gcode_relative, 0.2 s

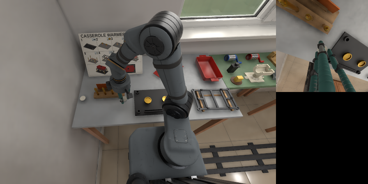R 369 227 874, 0 1 -100, 95 -31 0, 36. Base. Head -4 58. Camera 9 164 1519, 53 -4 -85, -7 -100 0

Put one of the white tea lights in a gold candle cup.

G91 G1 X-0.3 Y-45.0 Z0.0 A0.0 B0.0 C0.0 S31.8
